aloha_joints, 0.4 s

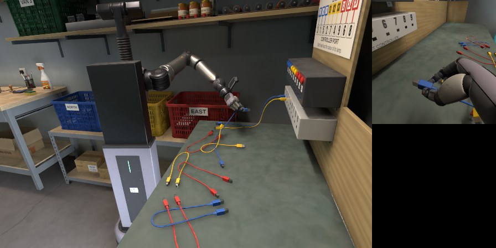R joints 110 22 -77 122 46 -7 103, -5 -596 147, -15 -73 -67, -98 20 0, 2, tips 13 28 104, 13 49 105, 6 37 53, -8 35 47. Torso joints 735. Base. Camera -1060 -458 521, 91 14 -39, 12 -99 -7
[1.912, 0.392, -1.346, 2.137, 0.799, -0.123, 1.799, 0.03, 0.013, 0.028, 0.104, 0.013, 0.049, 0.105, 0.006, 0.037, 0.053, -0.008, 0.035, 0.047, 0.735, 0.000, 0.000, 0.000]

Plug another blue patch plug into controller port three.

[1.933, 0.200, -1.408, 2.208, 0.775, -0.214, 1.781, 0.00, 0.015, 0.040, 0.101, 0.015, 0.039, 0.101, 0.006, 0.038, 0.053, -0.008, 0.036, 0.047, 0.735, 0.000, 0.000, 0.000]
